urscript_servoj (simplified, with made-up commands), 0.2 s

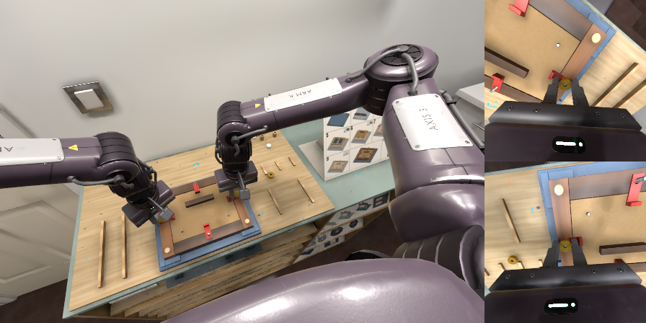R joints 97 33 -112 108 -71 0 -15, 429 -121 75, 0 0 -100, 1 100 0, 22. L joints 111 24 -129 110 -55 8 18, 428 109 74, 0 0 -100, -45 89 0, 24. Torso joints 818. Base. Camera 126 -26 633, 58 -22 -78, -35 -94 0
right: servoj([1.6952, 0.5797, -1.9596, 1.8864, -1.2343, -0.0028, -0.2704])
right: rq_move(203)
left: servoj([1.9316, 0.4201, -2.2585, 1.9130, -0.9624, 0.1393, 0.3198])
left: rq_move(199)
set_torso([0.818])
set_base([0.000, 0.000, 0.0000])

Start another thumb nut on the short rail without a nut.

right: servoj([1.6478, 0.5917, -1.9094, 1.8729, -1.2706, -0.0283, 0.1806])
right: rq_move(254)
left: servoj([1.9190, 0.4240, -2.2528, 1.9067, -0.9682, 0.1344, -0.1678])
left: rq_move(255)
set_base([0.000, 0.000, -0.0004])
